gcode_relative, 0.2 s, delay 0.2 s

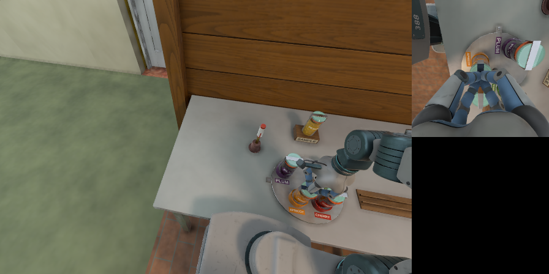R 306 -123 147, 0 0 -100, 73 -68 0, 0, tips 0 -8 158, 11 0 158, 0 9 158, -11 0 158. Base. Camera 10 179 756, 56 13 -82, 23 -97 0

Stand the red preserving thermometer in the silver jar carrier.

G4 P0
